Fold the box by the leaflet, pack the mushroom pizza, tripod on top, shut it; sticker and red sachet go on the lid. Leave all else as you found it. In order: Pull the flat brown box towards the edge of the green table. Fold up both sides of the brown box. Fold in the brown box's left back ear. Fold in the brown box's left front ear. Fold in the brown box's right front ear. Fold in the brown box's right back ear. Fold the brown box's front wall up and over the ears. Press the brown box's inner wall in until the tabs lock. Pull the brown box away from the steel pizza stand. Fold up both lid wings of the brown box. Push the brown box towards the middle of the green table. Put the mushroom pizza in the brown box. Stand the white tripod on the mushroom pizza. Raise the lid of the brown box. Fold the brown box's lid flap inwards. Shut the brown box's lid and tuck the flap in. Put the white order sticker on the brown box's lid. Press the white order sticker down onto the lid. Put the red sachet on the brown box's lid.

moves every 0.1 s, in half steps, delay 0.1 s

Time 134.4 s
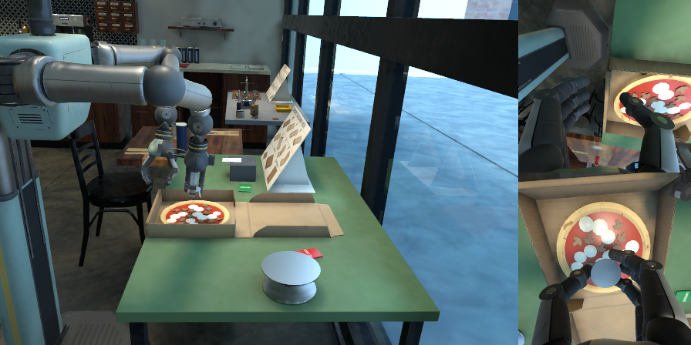C522 R454643558487599508495491599039t500474645i523515647m500530647r477515647e448547485 L418647584490596474599512504045t500532645i523469647m500469646r477470647e413549669

hold
R497516499
R501538502
R502558503500498500500
R500564504
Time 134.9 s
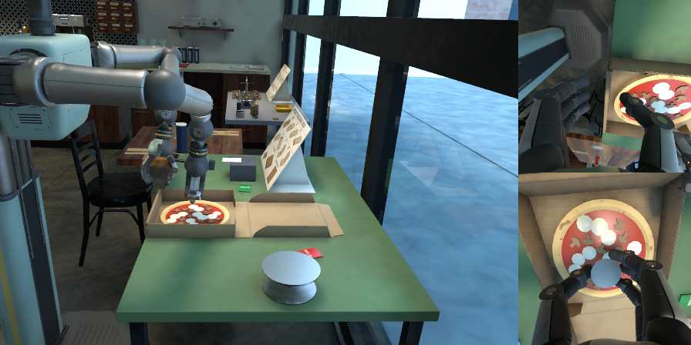C522 R455651559487599508494492599039t500474645i523515647m500530647r477515647e448552487 L418647584490596474599512504045t500532645i523469647m500469646r477470647e413549669

R499554503
R497536499
R497518499
R497510499
R499504498
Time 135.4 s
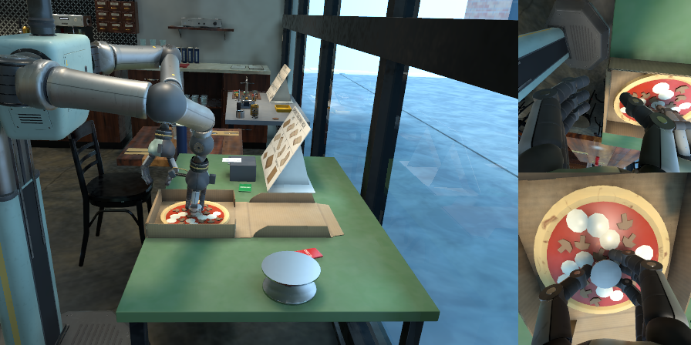C522 R455660559487599508494492599039t500474645i523515647m500530647r477515647e448558489 L418647584490596474599512504045t500532645i523469647m500469646r477470647e413549669

hold
hold
Ri500509500m500494500r500509500
Rt500497500i500513500m500498500r500513500
Rt500494500i500515500m500503500r500515500
Rt500490500i500513500m500508500r500513500
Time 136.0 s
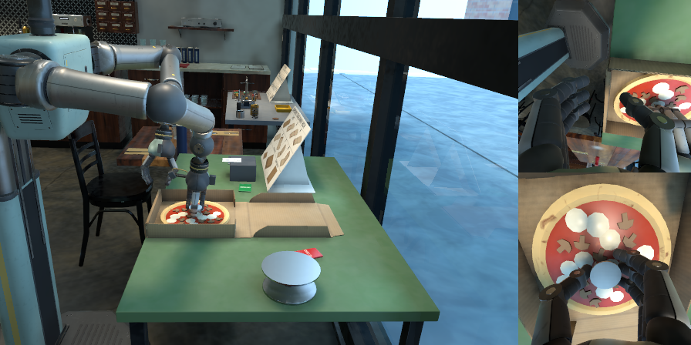C522 R455661559488599508494491599039t500472645i523526647m500528647r477526647e448558489 L418647584490596474599512504045t500532645i523469647m500469646r477470647e413549669

Rt500491500i500510500m500508500r500510500
hold
hold
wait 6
R498498501
hold
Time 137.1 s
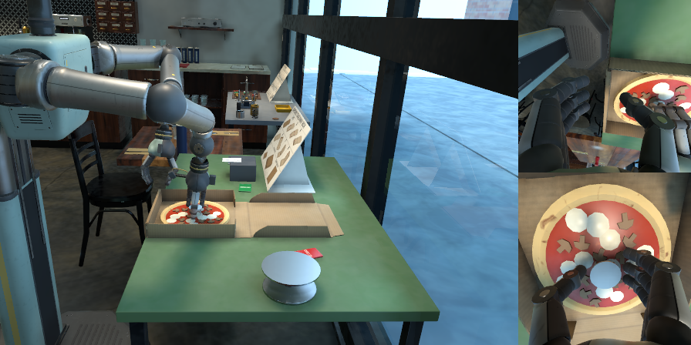C522 R455661559488599508494492599055t500463645i523535647m500535647r477536647e448558489 L418647584490596474599512504045t500532645i523469647m500469646r477470647e413549669

hold
hold
R499490498
R497478499
R497460499
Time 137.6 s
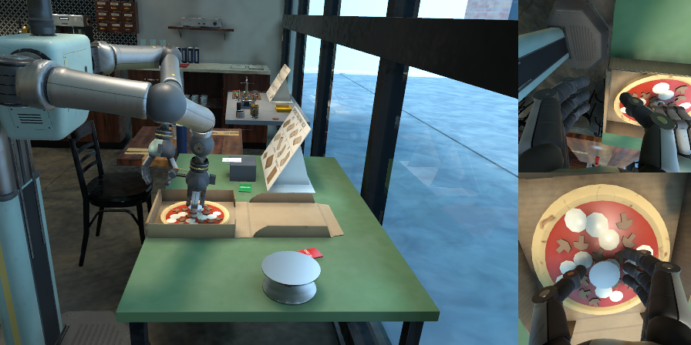C522 R455659560487599508494492599055t500463645i523535647m500535647r477536647e448557489 L418647584490596474599512504045t500532645i523469647m500469646r477470647e413549669

R501444497e504464495
R514434492500500496500e505454493
R531436487499500491500e502456487
R564462479500500484500e500468488
R590494472499500478500e500484493
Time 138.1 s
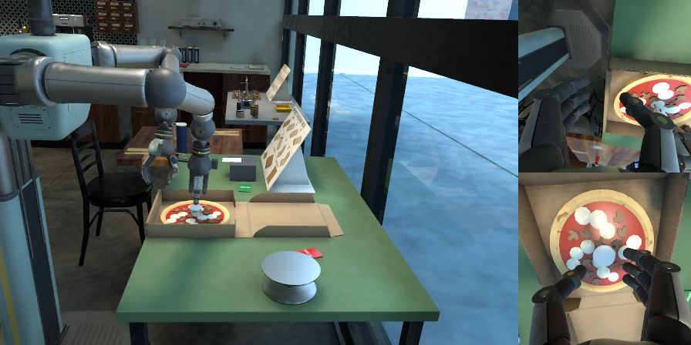C522 R460644558493599508493492599055t500463645i523535647m500535647r477536647e448546486 L418647584490596474599512504045t500532645i523469647m500469646r477470647e413549669

R606506467499500475500
R611510464500500472500
R610512462499500470500
R609512465499500470500
R609510465499500470500e500508504
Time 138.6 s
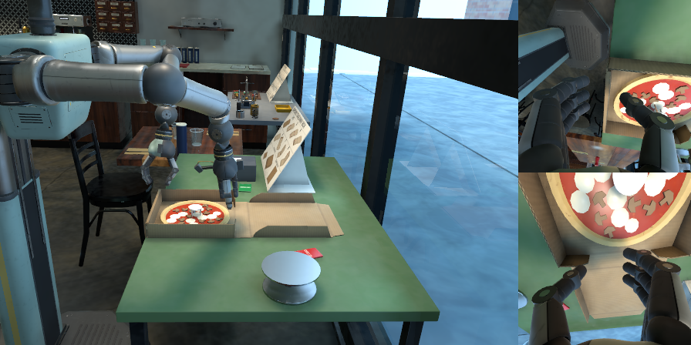C522 R491647549517598507492494600055t500463645i523535647m500535647r477536647e448547484 L418647584490596474599512504045t500532645i523469647m500469646r477470647e413549669

R609512465499502470500e501510506
R610510467499502470500e502516511
R608512468499500470500
R607512466499500470500
R602512469500500472500
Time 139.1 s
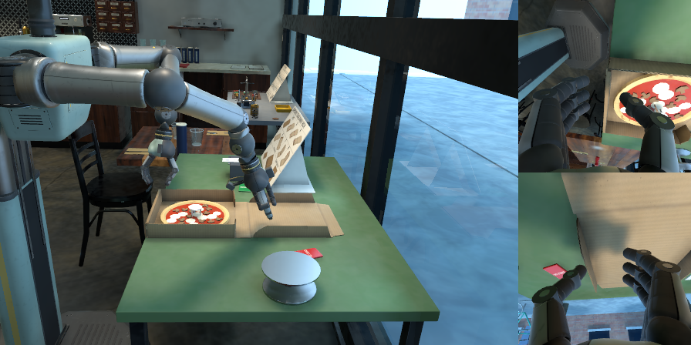C522 R522650540542591505492498600055t500463645i523535647m500535647r477536647e448551486 L418647584490596474599512504045t500532645i523469647m500469646r477470647e413549669

R586510474499500475500
R561506481499500482500
R529502490499500491500
hold
hold
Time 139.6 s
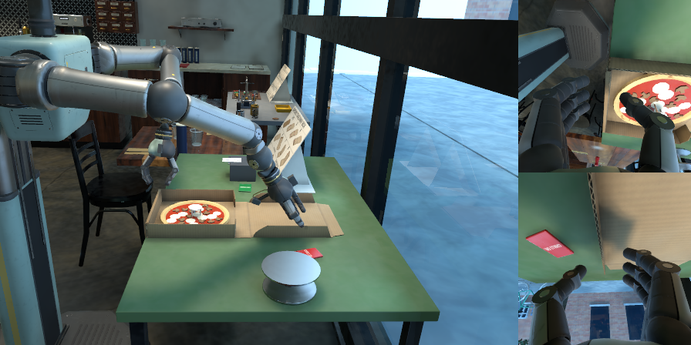C522 R540652535555583504492500600055t500463645i523535647m500535647r477536647e448557489 L418647584490596474599512504045t500532645i523469647m500469646r477470647e413549669

hold
hold
hold
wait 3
R497504499t500503500i500496500m500497500r500496500 L499518498
R500508500t500507500i500493500m500493500r500493500 L501540497
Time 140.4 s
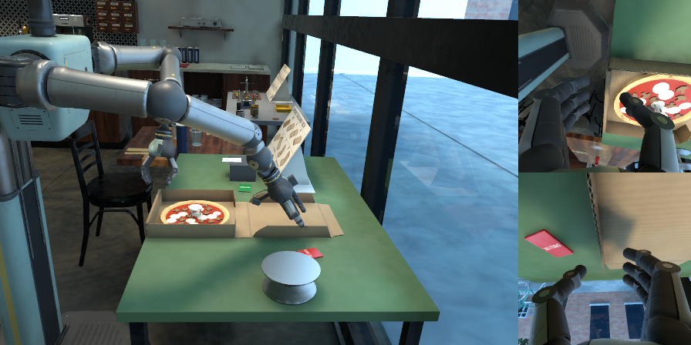C522 R540652535556583504492500600055t500463645i523535647m500535647r477535647e448557489 L418647584490596474599512504045t500532645i523469647m500469646r477470647e413551669

R505516501t500510500i500490500m500490500r500490500 L501558497
R509520499502502499500t500512500i500489500m500489500r500489500 L501568495
R507524500t500503500i500498500m500499500r500498500 L500562496e508536486
R507524500t500506499i500496499m500497499r500496499 L499544498e504524491
R504522500t500502500i500497500m500498500r500497500 L499530498e503516494
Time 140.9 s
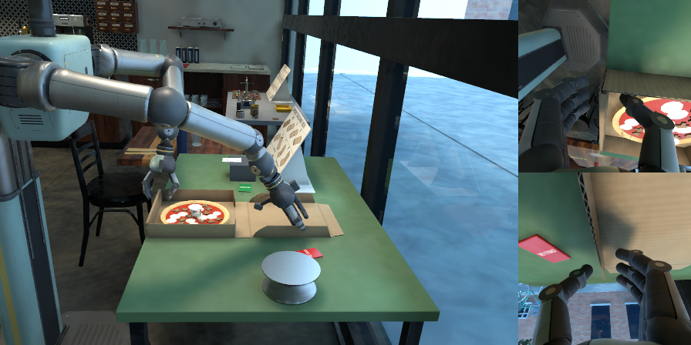C522 R542658535556583504493499600035t500473645i523525647m500526647r477525647e447563494 L419663583489596474599512504045t500532645i523469647m500469646r477470647e415560666

R503514501t500501500i500499500m500499500r500499500 L497520499
R502506499t500503500i500498500m500498500r500498500 L495516499
Rt500501500m500499500 Lt500503502
Rt500500501i500499500m500500501r500499500
R498498497t500503499i500497499m500498499r500498499 Lt500504503
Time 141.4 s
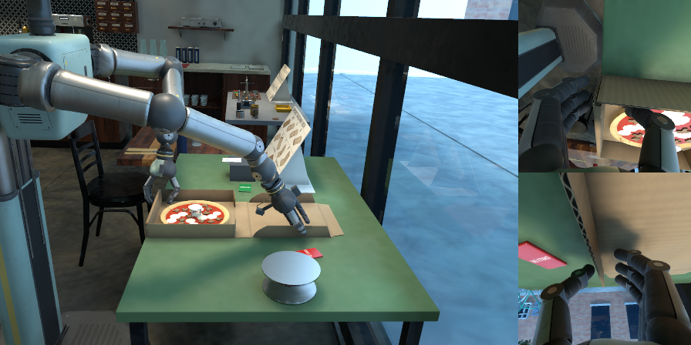C522 R543661535556583504493499600030t500476645i523522647m500523646r477522647e446566497 L420665583492596474599509504042t500530643i523469647m500469646r477470647e415561666

Rt500501500i500498500m500499500r500499500 Lt500505503
Rt500504500i500495500m500495500r500496500
Rt500504500 Lt500506503
Rt500504500i500495500m500495500r500496500 Lt500507503
Rt500504500i500495500m500495500r500496500 Lt500507503
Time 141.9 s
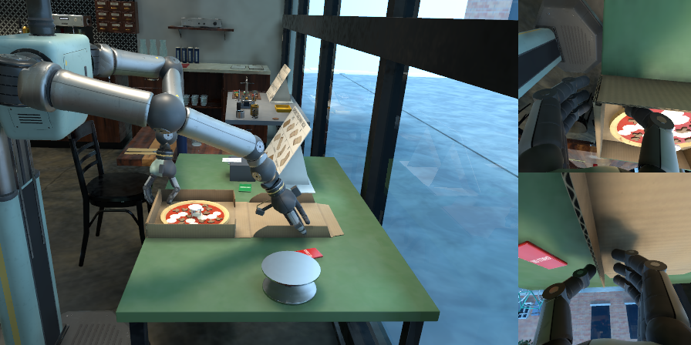C522 R543661535556583504493499600022t500479645i523518647m500520647r477519646e446566497 L420665583493596474600509504042t500530644i523469647m500469646r477470647e415560666

Rt500504500i500495500m500495500r500496500 Lt500508503
Rt500504500i500495500m500495500r500496500
Rt500504500i500495500m500495500r500496500 Lt500508503
Rt500504500i500495500m500495500r500496500 Lt500509503
Rt500499500i500495500m500495500r500495500 L493516500500502507500
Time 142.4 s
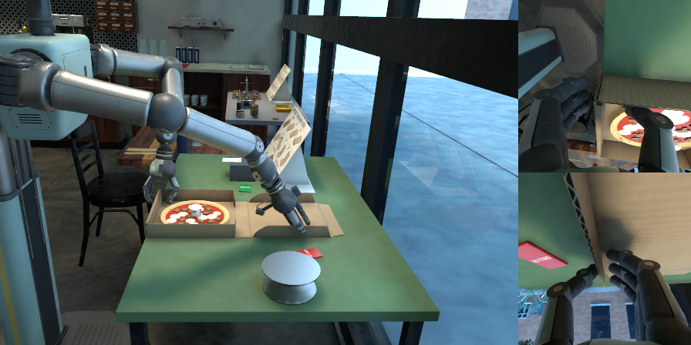C522 R543661535556583504493500600011t500484645i523511647m500513647r477513646e446566497 L420665583493596474600509504043t500530644i523469647m500469646r477470647e415560666

Ri500495500m500495500r500495500 Lt500509503
Ri500496500m500495500r500495500 Lt500510503
Ri500497500m500495500r500495500
Rt500501500i500499500m500499500r500500499 Lt500510503
Rt500505499i500498499m500498499r500499499
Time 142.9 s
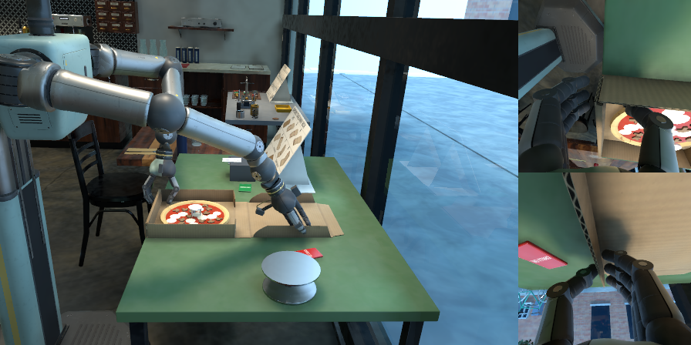C522 R543661535556583504493499600005t500483645i523505647m500506647r477506647e446566497 L419665583493596474600509504044t500531645i523469647m500469646r477470647e414560666

Rt500510497i500496498m500497498r500497499 Lt500510503
Rt500513495i500494497m500495497r500495498
hold
Ri500494497m500495498r500496498 Lt500511502
Rt500510496
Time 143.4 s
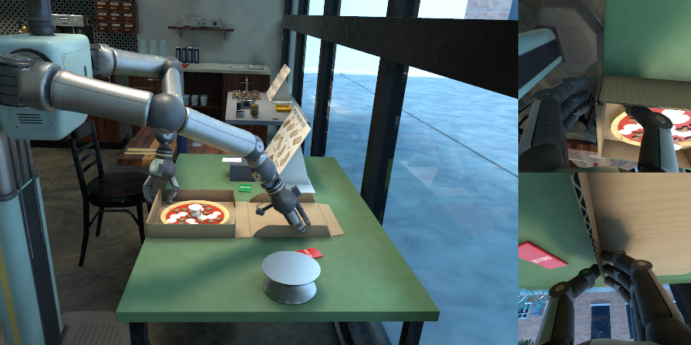C522 R543661535556583504493499600000t500487644i523503646m500504645r477505645e446566497 L419665583493596474600509504044t500531645i523469647m500469646r477470647e414560666

Ri500494498
Rr500496499 Lt500511502
Lt500511502
hold
R497496499
R497494499
R496488498499500498500
R489468497500500496500
